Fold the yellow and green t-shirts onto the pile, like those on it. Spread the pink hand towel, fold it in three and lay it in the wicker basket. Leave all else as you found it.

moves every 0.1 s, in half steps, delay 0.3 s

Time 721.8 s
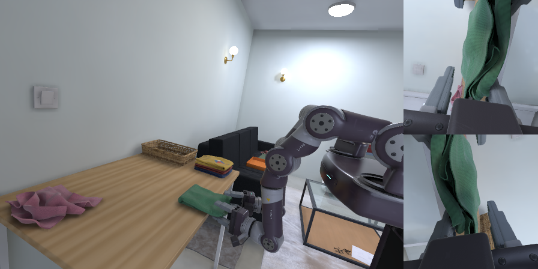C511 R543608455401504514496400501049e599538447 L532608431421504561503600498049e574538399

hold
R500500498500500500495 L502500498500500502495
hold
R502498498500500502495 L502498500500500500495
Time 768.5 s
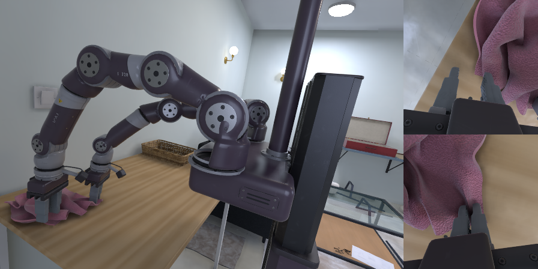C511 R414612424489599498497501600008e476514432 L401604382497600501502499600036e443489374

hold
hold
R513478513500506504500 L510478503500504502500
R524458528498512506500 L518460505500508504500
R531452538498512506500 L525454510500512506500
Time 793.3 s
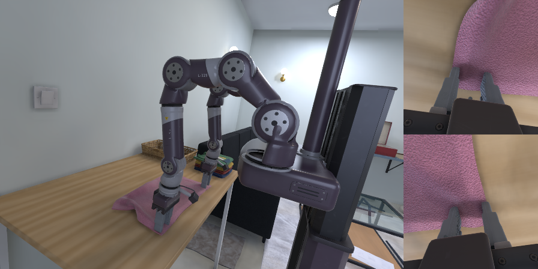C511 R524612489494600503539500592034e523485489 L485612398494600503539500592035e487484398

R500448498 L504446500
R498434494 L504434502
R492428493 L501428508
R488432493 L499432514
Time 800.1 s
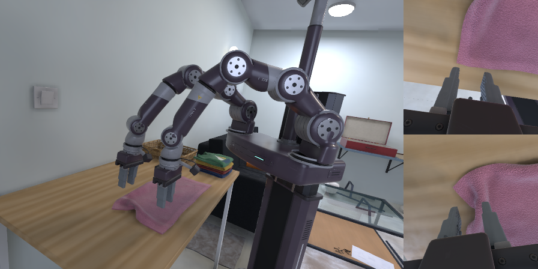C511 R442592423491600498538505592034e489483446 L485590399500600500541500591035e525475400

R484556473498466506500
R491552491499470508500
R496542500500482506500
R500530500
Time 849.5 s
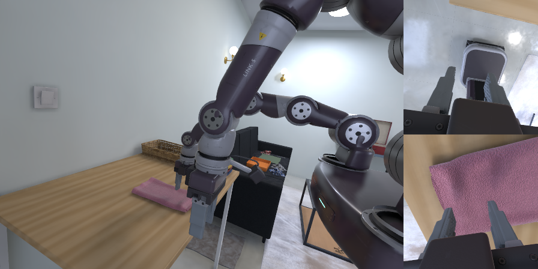C511 R498600446500600500408500540051e547498426 L513566342500600500538500592046e545447328

R496498502 B499504495
R498498500 B499504496
R498498500500498500500 B499503497
B499502497
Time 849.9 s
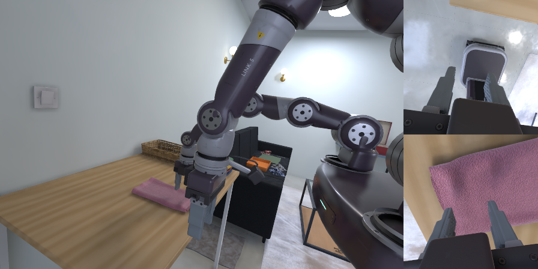C511 R498601446501600500408501539051e548499425 L513566342500600500540500592046e544447327

B500501498
hold
R500498500
hold
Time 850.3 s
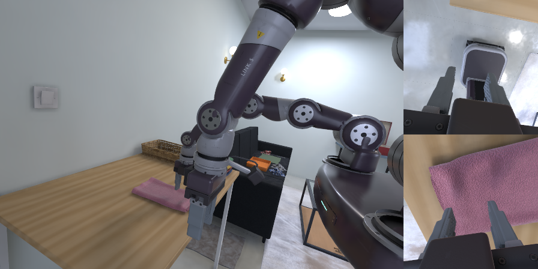C511 R499601446501600500408501540051e548500424 L512566341500600500540500591046e544447327

R502498498
hold
hold
hold
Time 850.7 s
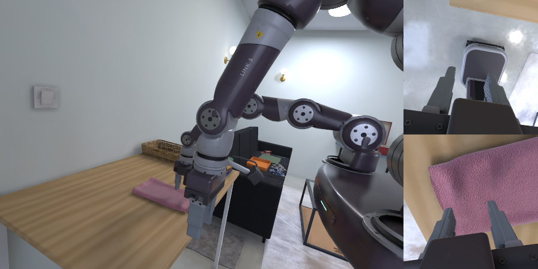C511 R498601446501600500408501540051e548500424 L512566341500600500540500591046e544447327

R488516499
R476534500
R478542502
R488536503502498502500
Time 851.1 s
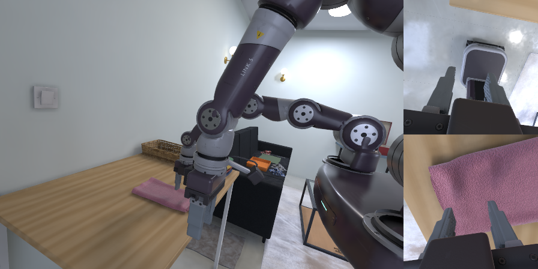C511 R497602446501600500408501540051e548502424 L512565341500600500540500591046e544447327

R496528502
R500520500
R502510498
R502506498
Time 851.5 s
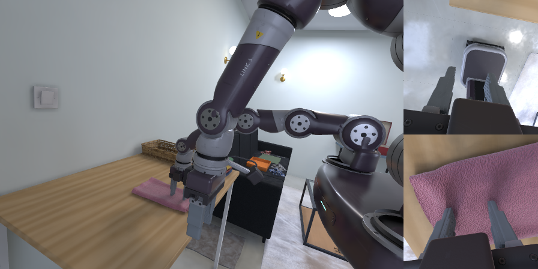C511 R494610447500600500408500539051e547514424 L512566341500600500540500591046e544447327

hold
hold
R515504493
R529504486
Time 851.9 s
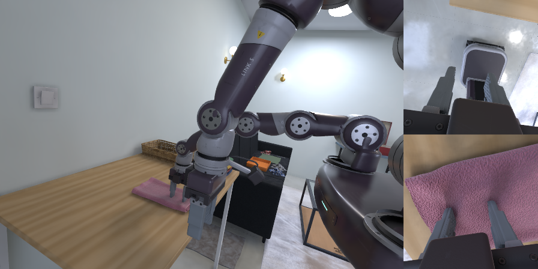C511 R494611447500600500408500539051e548516424 L512565341500600500540500591046e544447327

R541504483
R545502481
R545504481
R543504481
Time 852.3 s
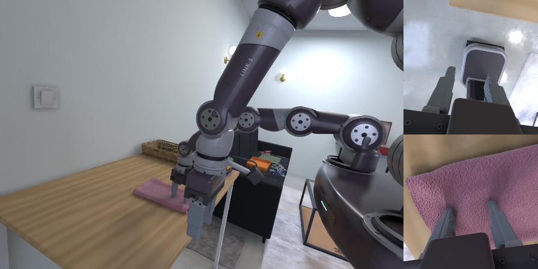C511 R497611445499600501408499539050e547509424 L512566341500600500540500591046e544447327

R541504483
R541504483
R541504483
R543504481
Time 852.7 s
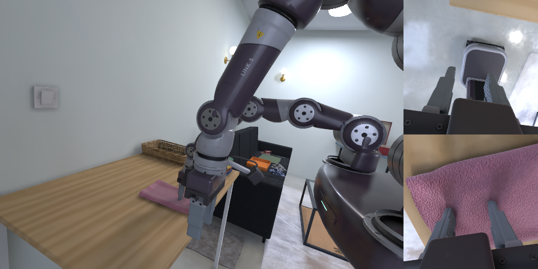C511 R505610442499600501408499539050e548501423 L512566341500600500540500591046e544447327

R543504481
R541504483
R543504483
R541504483
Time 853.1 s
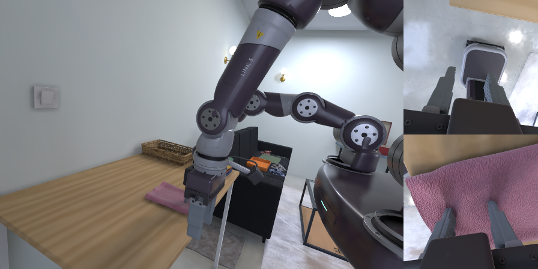C511 R512610439499600501408499539050e549495423 L512566341500600500540500591046e544447327

R529504488
hold
hold
hold
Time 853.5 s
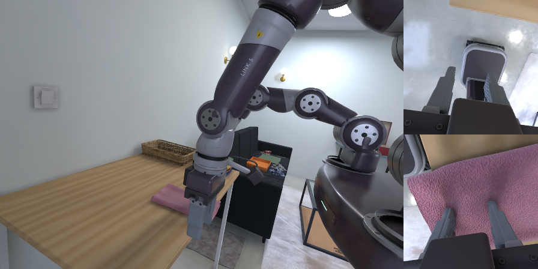C511 R519610436499600501408499539051e550492422 L512566341500600500540500591046e544447327

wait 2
R506492496
R506480496
R504484498
hold
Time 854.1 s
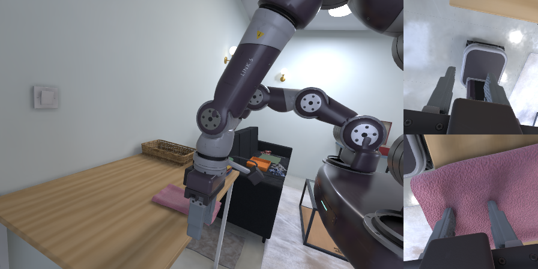C511 R519610436499600500408499539051e550491422 L512566341500600500540500591046e544447327

hold
hold
hold
hold
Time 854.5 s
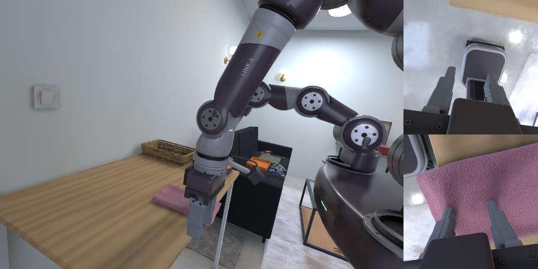C511 R519608436500600500408500539051e551490422 L512565341500600500540500591046e544447327

R514484495505502512525
R527468490510502525500
R533460486514500531500
R533464484514500531500
R533476484514500531500e529476486 Le496502500
R533490488514500531500
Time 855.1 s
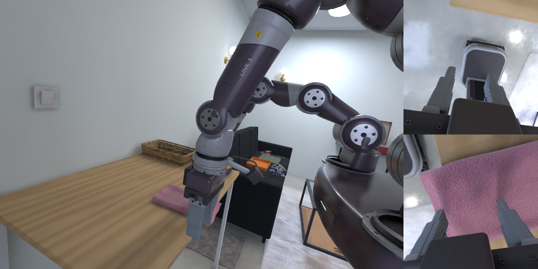C511 R522604435489599505409488539076e554481421 L512566341500600500540500591046e544447327

R533496486512500531500
R533496486512500531500
R535496486514500531500
R535496486514500531500
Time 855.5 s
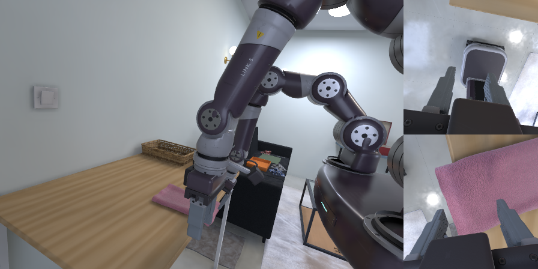C511 R529600432467593514414464537076e559478419 L512566341500600500540500591046e544447327

R533496484514500531500
R531496486514500531500
R527502490512500531500
R519510493512500529500
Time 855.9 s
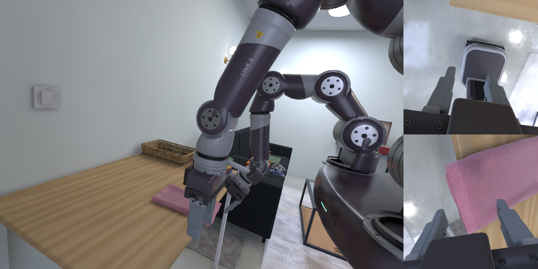C511 R535600429450584521423445533076e560482418 L512565341500600500540500591046e544447327

R515514493512500527500
R515514493512498527500e515576493 Le498500500
R515514493512500529500
R517512493512500529500
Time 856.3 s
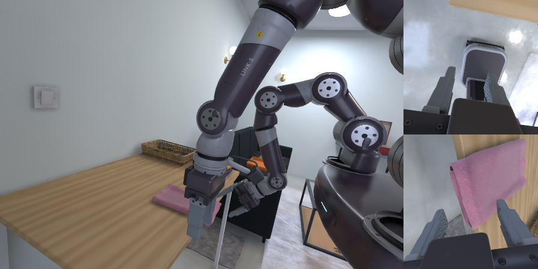C511 R540600427433569528437428528076e560495418 L512565341500600500540500591046e544447327

R517512493510500527500
R514514495510500527500
R506520498512500527500
R498526502512500527500
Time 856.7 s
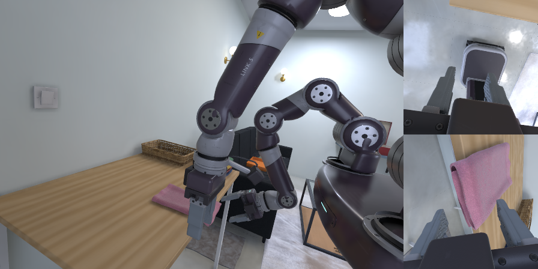C511 R544604426420550533454413520076e564515416 L512565341500600500540500591046e544447327

R492530503512500527500
R492528503510500525500
R496518502507500515500e525540492
R500506500e514510495
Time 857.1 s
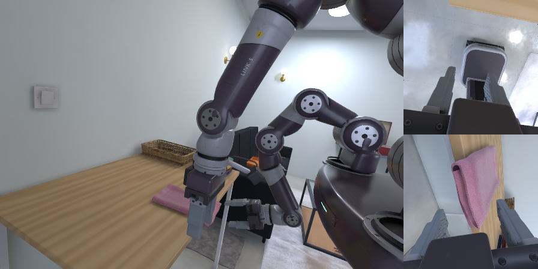C511 R544609426412530536472405513076e568532414 L512565341500600500540500591046e544447327

R502500498500500500500e504498498
R502500498e500498502
Re500498502
hold
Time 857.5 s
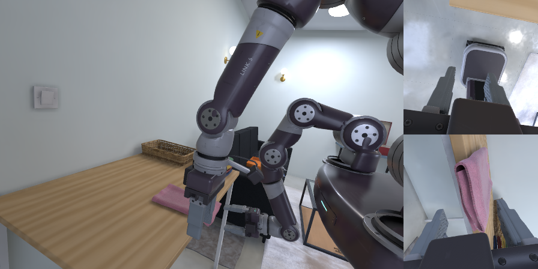C511 R543612426410520537481402509076e572537413 L512565341500600500540500591046e543447327

hold
R492500503502500504495
R483502507503500508500
R479504509505500512495
